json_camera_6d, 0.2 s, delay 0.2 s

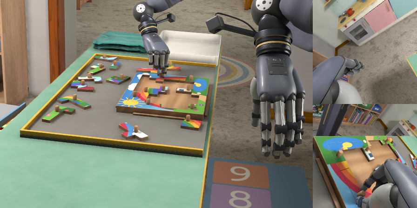R 16 -108 1777, 1 95 33, 44 29 -85, 3, tips 15 34 125, 16 60 126, 7 44 70, -10 41 63, -22 40 56. L 182 52 888, -5 93 37, -2 -37 93, 96, tips 15 12 123, 21 -106 124, 4 -106 125, -13 -107 122, -28 -104 102. Base. Camera 595, 5 -93 -37
{"right": {"position": [0.016, -0.108, 1.777], "rotation": [0.896, -0.155, 0.416, 0.443, 0.287, -0.849], "gripper": 0.003, "thumb": [0.015, 0.034, 0.125], "index": [0.016, 0.060, 0.126], "middle": [0.007, 0.044, 0.070], "ring": [-0.010, 0.041, 0.063], "little": [-0.022, 0.040, 0.056]}, "left": {"position": [0.182, 0.052, 0.888], "rotation": [-0.999, -0.036, -0.037, -0.021, -0.368, 0.930], "gripper": 0.096, "thumb": [0.015, 0.012, 0.123], "index": [0.021, -0.106, 0.124], "middle": [0.004, -0.106, 0.125], "ring": [-0.013, -0.107, 0.122], "little": [-0.028, -0.104, 0.102]}, "base": [0.000, 0.000, 0.000]}

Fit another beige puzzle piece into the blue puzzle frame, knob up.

{"right": {"position": [0.015, -0.129, 1.771], "rotation": [0.904, -0.149, 0.401, 0.428, 0.289, -0.856], "gripper": 0.016, "thumb": [0.015, 0.025, 0.124], "index": [0.015, 0.070, 0.125], "middle": [0.007, 0.044, 0.072], "ring": [-0.010, 0.041, 0.064], "little": [-0.022, 0.040, 0.058]}, "left": {"position": [0.182, 0.052, 0.888], "rotation": [-0.999, -0.036, -0.037, -0.021, -0.368, 0.930], "gripper": 0.096, "thumb": [0.015, 0.012, 0.123], "index": [0.021, -0.106, 0.124], "middle": [0.004, -0.106, 0.125], "ring": [-0.013, -0.107, 0.122], "little": [-0.028, -0.104, 0.102]}, "base": [0.000, 0.000, 0.000]}
